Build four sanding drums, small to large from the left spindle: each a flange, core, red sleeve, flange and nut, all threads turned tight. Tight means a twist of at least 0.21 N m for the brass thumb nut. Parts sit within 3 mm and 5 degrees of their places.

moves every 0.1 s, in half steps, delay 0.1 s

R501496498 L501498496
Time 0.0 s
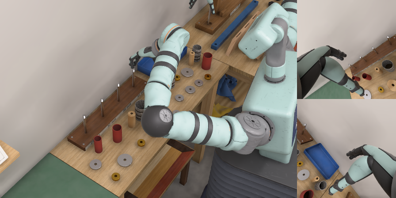C546 R563753628500600500409500542081t513490603i518589604m503590605e657723628 L505745525500600500591500458081t513510603i518411604m503410605e512718443

R501504498 L501506498e503496497
R498522499e494514498 L498522499e504500495
R498540499e497516490 L496538499e501514496
R498546499499500497500e500508478 L498546499501500498500e499520497
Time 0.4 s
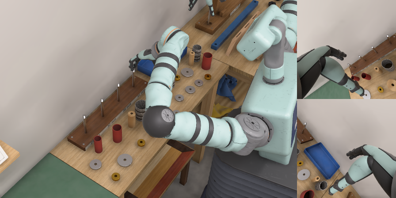C546 R563757628500600499410500543081t513490603i518589604m503590605e657724628 L504749525500600500591499458081t513510603i518411604m503410605e513718443

R501540498e503496465 L501540498e499522497
R504526495502500501500e505492455 L504526495e500524500
R507504492501500503500e506486457 L507504494501500503500e504510500
R509492495e503486475 L509492495e504498500
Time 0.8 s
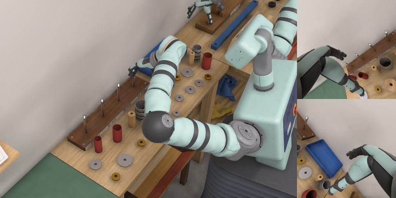C546 R562766628501600500410501543081t513490603i518589604m503590605e658724620 L504758525501600500591499458081t513510603i518411604m503410605e513723442

Le502494501
L503498497
hold
hold
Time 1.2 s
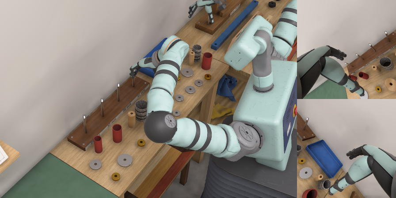C546 R563765628500600499410501543081t513490603i518589604m503590605e659722617 L505756525500600500591500458081t513510603i518411604m503410605e514722441

B501505498
R501496496 B503515493
R498494493502500501500 B506529486
B509541481
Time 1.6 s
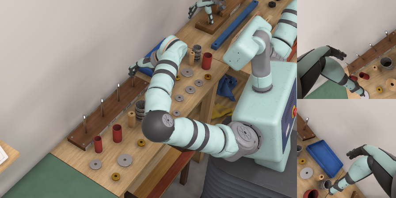C546 R563765625500600499410500545081t513490603i518589604m503590605e657722611 L502756524500600500590500456081t513510603i518411604m503410605e509722438

R494494487 B511550477
B512557474
B513559472
B513557472
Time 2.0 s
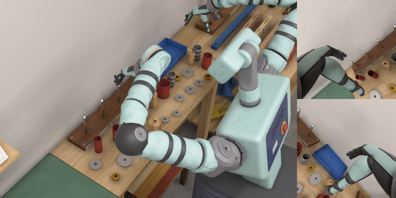C546 R557765611500600500414500550081t513490603i518589604m503590605e652722595 L490757513500600500587500450081t513510603i518411604m503410605e495722430

B511553475
B509545479
B507534484
B504521490
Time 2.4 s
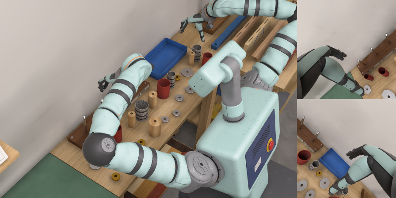C546 R551764598500600500418500557081t513490603i518589604m503590605e645722574 L477757505501600500583500444081t513510603i518411604m503410605e475722423

B502508496
hold
hold
hold
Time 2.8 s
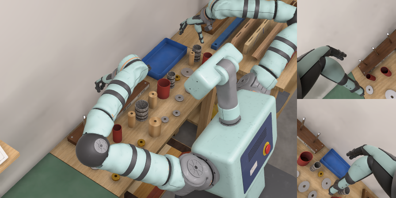C546 R551765597500600500418500558081t513490603i518589604m503590605e643722569 L476756505500600500582500443081t513510603i518411604m503410605e470722421

hold
hold
hold
hold
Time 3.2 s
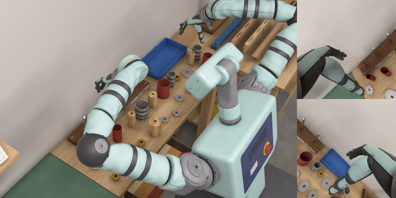C546 R551765596500600500418500557081t513490603i518589604m503590605e643722569 L475757505500600500582500443081t513510603i518411604m503410605e470722421

L504496500
R504494506500498500500 L509490504500504500500
R507494516500496500500t500502501i500498501m500497500 L516490508500508500500t500498501i500502501m500503500
R511516532500494500500t500508501i500492501m500492500 L531508521500514500500t500492501i500508501m500508500
